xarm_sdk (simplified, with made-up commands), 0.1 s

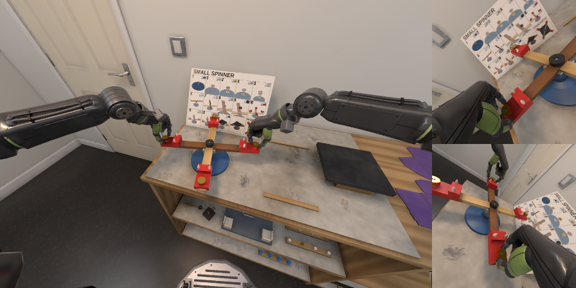R 509 -126 133, 0 0 -100, 56 83 0, 8, tips 16 31 124, 16 64 126, 7 44 67, -9 40 59, -21 40 53. L 528 230 133, 0 0 -100, -96 27 0, 19, tips 15 -23 125, 15 -71 126, 6 -44 74, -10 -40 66, -22 -39 59. Base. Head 3 44. Camera 105 6 509, 72 4 -69, 5 -100 0
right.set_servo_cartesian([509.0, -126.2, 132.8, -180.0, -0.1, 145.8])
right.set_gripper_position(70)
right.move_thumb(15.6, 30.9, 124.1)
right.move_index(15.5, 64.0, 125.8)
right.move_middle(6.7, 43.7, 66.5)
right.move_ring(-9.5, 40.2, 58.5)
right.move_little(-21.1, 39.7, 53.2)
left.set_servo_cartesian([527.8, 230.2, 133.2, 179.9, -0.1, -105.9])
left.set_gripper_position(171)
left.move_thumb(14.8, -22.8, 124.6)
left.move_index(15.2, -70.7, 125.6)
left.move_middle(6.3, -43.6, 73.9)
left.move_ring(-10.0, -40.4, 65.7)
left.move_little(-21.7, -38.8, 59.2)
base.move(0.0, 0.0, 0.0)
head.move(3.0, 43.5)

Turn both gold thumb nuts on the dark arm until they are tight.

right.set_servo_cartesian([509.1, -128.5, 132.9, -179.9, -0.1, 127.3])
right.set_gripper_position(0)
right.move_thumb(17.2, 45.6, 119.5)
right.move_index(18.0, 46.5, 120.0)
right.move_middle(6.7, 43.7, 63.5)
right.move_ring(-9.5, 41.0, 57.0)
right.move_little(-21.1, 40.7, 51.2)
left.set_servo_cartesian([528.8, 230.0, 134.0, 179.8, -0.1, -87.4])
left.set_gripper_position(168)
left.move_thumb(15.0, -22.9, 124.6)
left.move_index(15.1, -70.5, 125.6)
left.move_middle(6.2, -43.8, 74.2)
left.move_ring(-10.1, -40.8, 65.1)
left.move_little(-21.5, -39.0, 58.6)
